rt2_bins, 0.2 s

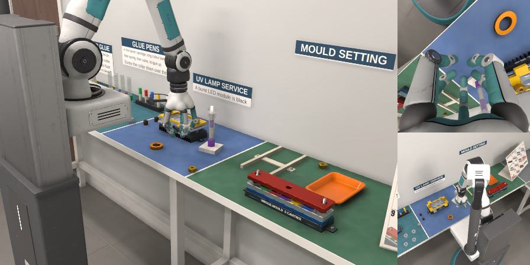R 401 -45 102, 0 -2 -100, 100 0 0, 36, tips 0 -31 146, 22 -7 145, 14 20 145, -13 19 145, -22 -7 145. Base. Camera -470 -1050 633, 64 67 -37, 72 -69 1

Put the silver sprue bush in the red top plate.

0 132 163 128 128 128 128 191 128 124 131 142 123 135 136 138 134 120 139 135 115 124 135 128 128 128
